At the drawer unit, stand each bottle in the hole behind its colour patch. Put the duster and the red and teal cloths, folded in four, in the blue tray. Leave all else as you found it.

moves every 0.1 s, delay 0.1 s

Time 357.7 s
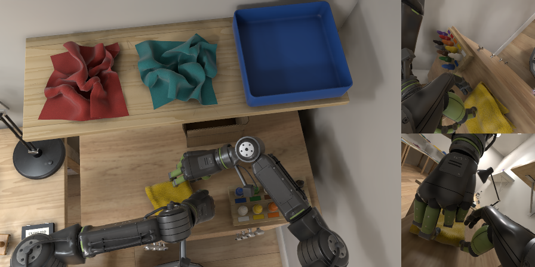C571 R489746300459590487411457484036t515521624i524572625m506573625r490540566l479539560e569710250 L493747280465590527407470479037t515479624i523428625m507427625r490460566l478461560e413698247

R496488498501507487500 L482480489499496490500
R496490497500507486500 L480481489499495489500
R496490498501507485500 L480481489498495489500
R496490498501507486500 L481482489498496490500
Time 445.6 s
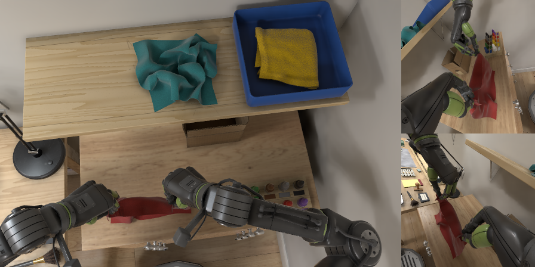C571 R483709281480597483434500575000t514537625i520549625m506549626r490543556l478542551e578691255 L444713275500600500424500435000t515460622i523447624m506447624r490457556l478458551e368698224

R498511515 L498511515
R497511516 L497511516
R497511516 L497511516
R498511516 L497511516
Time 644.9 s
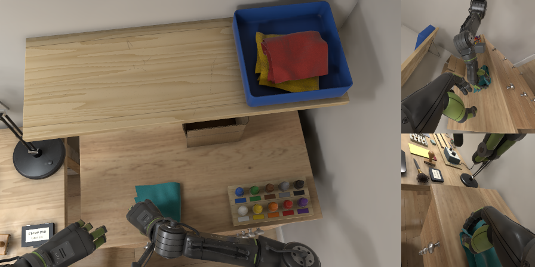C571 R459758271498600497425501566009t516537621i523560624m506562623r490540563l479539557e554714243 L432723258501596529411514457035t515478625i524428625m506428625r490460566l479461559e351682188

R498500496500503501500t500503500r500500497l500500498
R499500497t500503500i500497500m500497500r500500497l500500498
R500500498500501500500t500501500i500498500l500501498
R500501499t500498501i500499500m500499501r500501498l500501498
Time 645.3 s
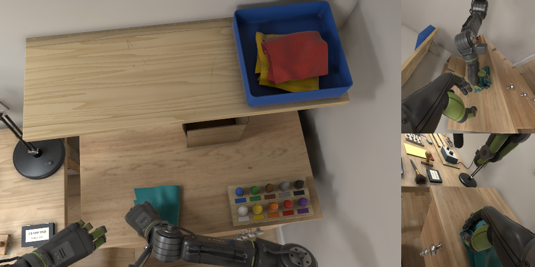C571 R458759269497600497428500569003t516540621i523558624m506560623r490540559l479539554e553716242 L432723258501596529411514457035t515478625i524428625m506428625r490460566l479461559e351682188

Rt500497501i500501500m500500501
R501501499t500496502i500501501r499502500l500501500
Rt500496502m500502501r499501501l500500501
Rt500496502i500501501r500500503l500500502
Rr500500503l500499503
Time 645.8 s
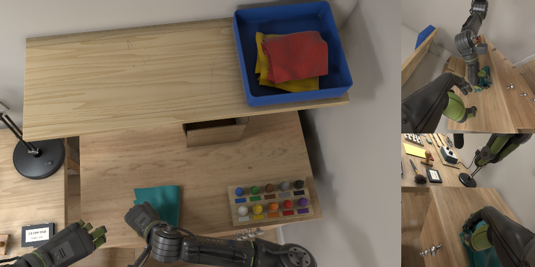C571 R458758269497600497428500569005t515538623i523558625m506559624r490541559l478541553e553716242 L432723258501596529411514457035t515478625i524428625m506428625r490460566l479461559e351682188

Rm500501501r500500503l501499503
R501498499t500496501r500500503l501499503
R501497499
R501495498r500499502
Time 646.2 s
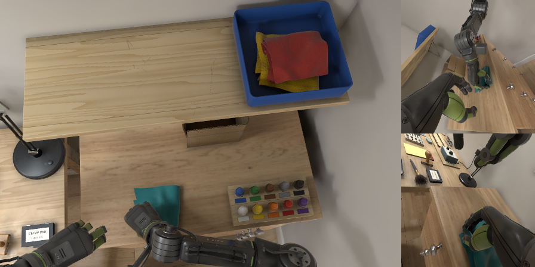C571 R458758269498600497428500569008t515536624i523559625m506560624r490541563l479539557e553716242 L432723258501596529411514457035t515478625i524428625m506428625r490460566l479461559e351682188

R502492497l500500501
R502490495
R502490493t500499500r500500501
R502489492
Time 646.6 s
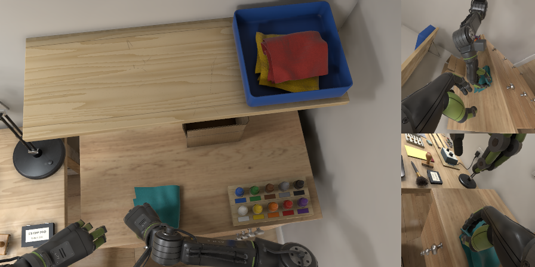C571 R458755268497600497428500569010t515534624i523559625m506560625r490540564l479539558e553715242 L432723258501596529411514457035t515478625i524428625m506428625r490460566l479461559e351682188

R502488492
R502490494t500496500i501505500m500504501r500500501l500500501
R502495496
R501498498r500500501
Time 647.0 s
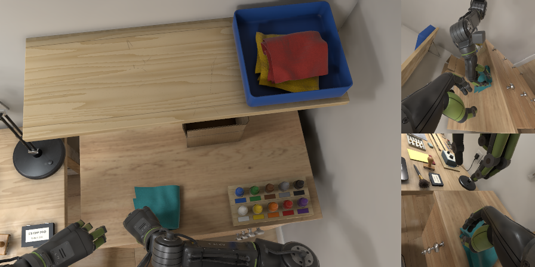C571 R459751265497600497428500569015t515532624i524561625m506562625r490540565l478539559e554714243 L432723258501596529411514457035t515478625i524428625m506428625r490460566l479461559e351682188

hold
hold
R503493500t500492500i500508500m500509500
R505487502t500483500i500517500m500517500
R507482505500498500500
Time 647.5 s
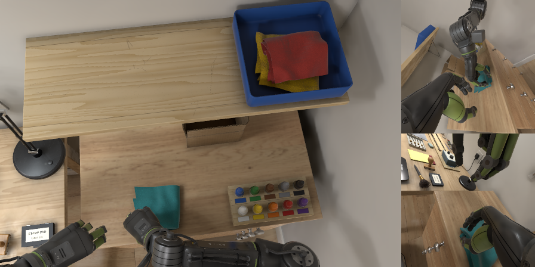C571 R459750265497600497428500569023t515528624i524566625m506566626r490540566l478539559e554714243 L432723258501596529411514457035t515478625i524428625m506428625r490460566l479461559e351682188

R509481507500496500500
R512486509501490500500
R514492511501485501500
R515495513500483502500
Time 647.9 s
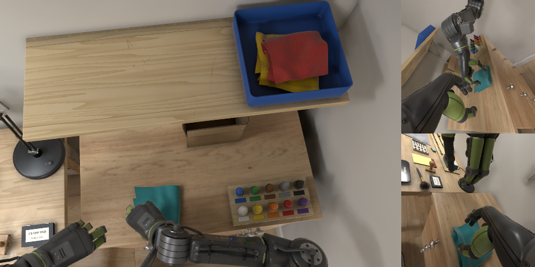C571 R463744268498600497423500563052t515513624i524581625m506580626r490540566l478539559e558709245 L432723258501596529411514457035t515478625i524428625m506428625r490460566l479461559e351682188

R515496514500482501500
R515496514501481501500
R515496513501481501500
R515495513501481502500
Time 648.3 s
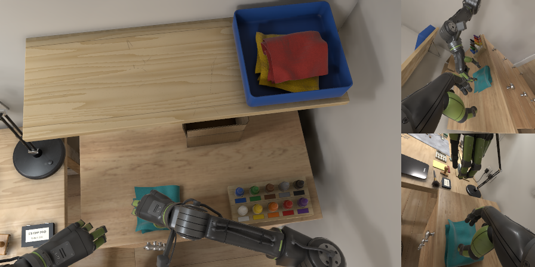C571 R469742274497600497409498540053t515513624i524581625m506581626r490540566l478539559e565703245 L432723258501596529411514457035t515478625i524428625m506428625r490460566l479461559e351682188

R515496513500482501500
R514496513500483501500
R513497511501484501500
R511497509501486501500
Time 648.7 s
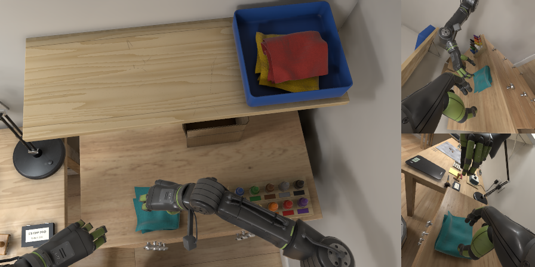C571 R475741280495600496401496515053t515513624i524581625m506581626r490540566l478539559e567699246 L432723258501596529411514457035t515478625i524428625m506428625r490460566l479461559e351682188

R509497507500489500500
R506497505500492500500
R504498502500495500500
hold
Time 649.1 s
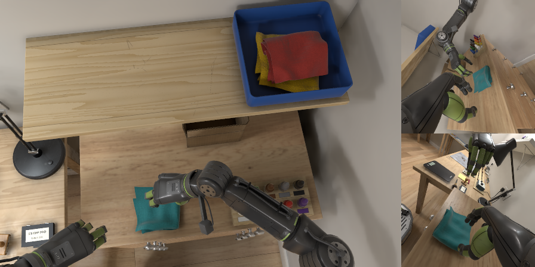C571 R479740284495600496400495498053t515513624i524581625m506581626r490540566l478539559e566699247 L432723258501596529411514457035t515478625i524428625m506428625r490460566l479461559e351682188

hold
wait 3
R500500500
hold
R500499499
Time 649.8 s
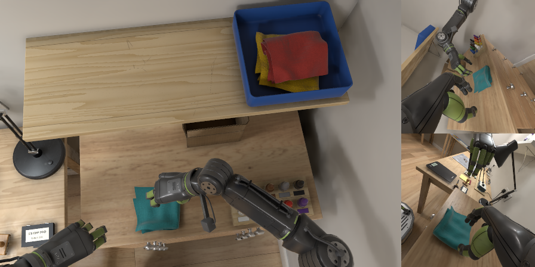C571 R479740285495600496400495496053t515513624i524581625m506581626r490540566l478539559e566698247 L432723258501596529411514457035t515478625i524428625m506428625r490460566l479461559e351682188

hold
hold
R498500501501500499500
R496501502502500498500
R492503504503499496500
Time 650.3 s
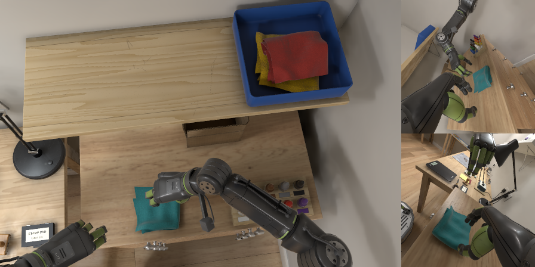C571 R478740285496600497400496496053t515513624i524581625m506581626r490540566l478539559e566698247 L432723258501596529411514457035t515478625i524428625m506428625r490460566l479461559e351682188

R490504506503499494500
R486505508504500493500
R484507510505500491500
R482507511506499490500
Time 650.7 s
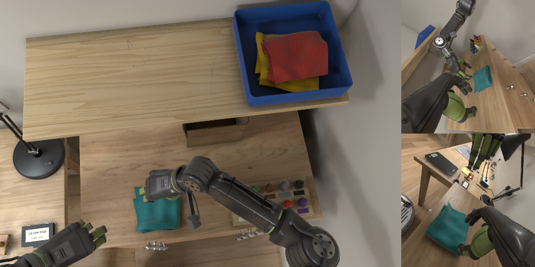C571 R474743289505600502400505495053t515513624i524581625m506581626r490540566l478539559e559698251 L432723258501596529411514457035t515478625i524428625m506428625r490460566l479461559e351682188

R481508511506499490500
R481508511506500490500
R482508511506500490500
R484509510506499491500
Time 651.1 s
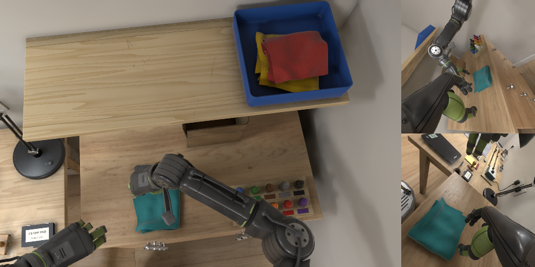C571 R466747294521597510402521495053t515513624i524581625m506581626r490540566l478539559e546696256 L432723258501596529411514457035t515478625i524428625m506428625r490460566l479461559e351682188

R486510508505499492500
R491513505
R495513503502500499500
R499511502
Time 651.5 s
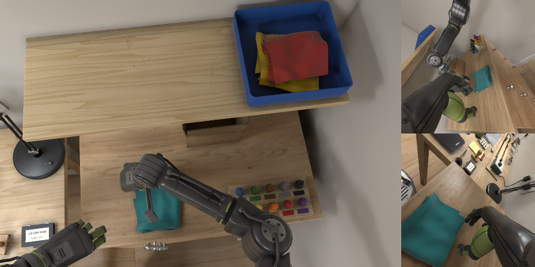C571 R461752298530594515405531496053t515513624i524581625m506581626r490540566l478539559e535695257 L432723258501596529411514457035t515478625i524428625m506428625r490460566l479461559e351682188

R499507501
hold
hold
R501499499
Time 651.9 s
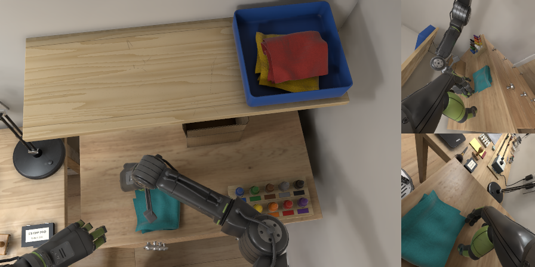C571 R460755298530594516405531496053t515513624i524581625m506581626r490540566l478539559e533697257 L432723258501596529411514457035t515478625i524428625m506428625r490460566l479461559e351682188

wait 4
R502498499
hold
hold
hold
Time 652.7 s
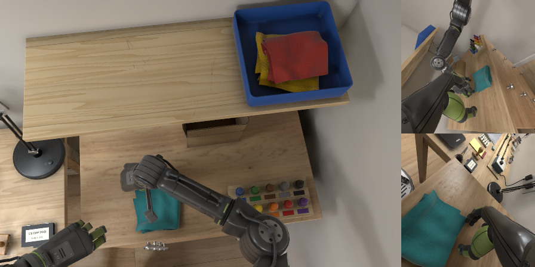C571 R460755298530594516405531496053t515513624i524581625m506581626r490540566l478539559e534697257 L432723258501596529411514457035t515478625i524428625m506428625r490460566l479461559e351682188

hold
R501500499
hold
R501500499
R501500499
hold
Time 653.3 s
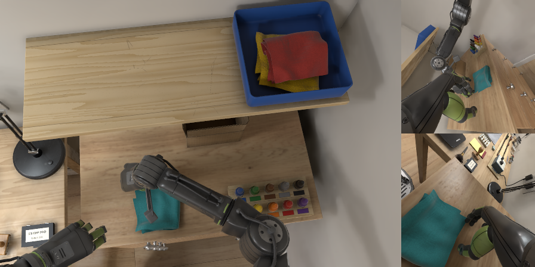C571 R460755298530594516405531496053t515513624i524581625m506581626r490540566l478539559e534697257 L432723258501596529411514457035t515478625i524428625m506428625r490460566l479461559e351682188

R501500499
R501500499
R501500499
hold
R501500498
R501500496
R502500494
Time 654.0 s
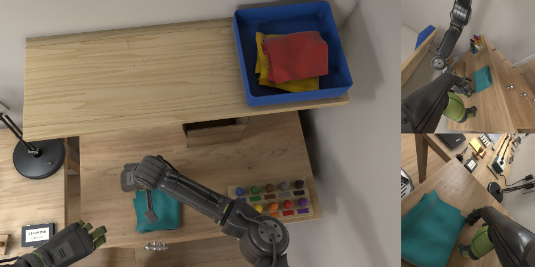C571 R460756298530594516405531496052t515513624i524580625m506581626r490540566l478539559e534697257 L432723258501596529411514457035t515478625i524428625m506428625r490460566l479461559e351682188

R502500493
R501500494i500502501
R501500494
R502500494
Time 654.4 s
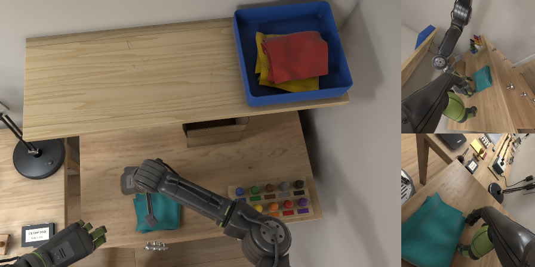C571 R460756296529594516405530496052t515513624i524579625m506581626r490540566l478539559e535698256 L432723258501596529411514457035t515478625i524428625m506428625r490460566l479461559e351682188

R502500493i500503500
R502500493
R502500493i501503500
hold
